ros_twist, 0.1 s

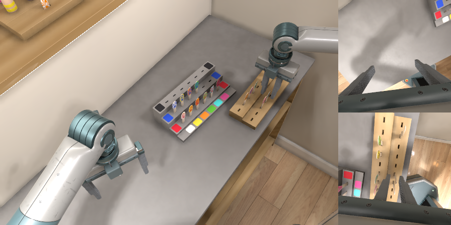R 573 -290 75, -1 0 -100, -93 -38 0, 28. L 471 315 213, 0 0 -100, 0 -100 0, 128. Base. Camera 123 288 952, 53 -21 -82, -47 -88 -8

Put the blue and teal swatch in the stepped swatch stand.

right_twist: {linear: {x: -0.003, y: 0.004, z: -0.002}, angular: {x: 0.00, y: -0.03, z: 0.00}}
right_gripper: {position: 0.000}
left_twist: {linear: {x: 0.000, y: 0.000, z: 0.000}, angular: {x: 0.00, y: 0.00, z: 0.00}}
left_gripper: {position: 0.128}
cmd_vel: {linear: {x: 0.000, y: 0.000}, angular: {z: 0.00}}
